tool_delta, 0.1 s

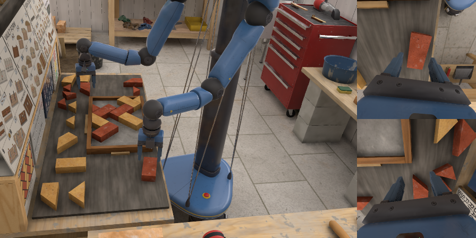R -405 880 1610, 0 100 0, -94 0 -35, 66. L -31 880 1061, 0 100 0, 100 0 0, 66. Base. Camera 971, 5 54 84, 100 -10 0

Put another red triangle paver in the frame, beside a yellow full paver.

R495504500500500501500 L500500500 B500500500
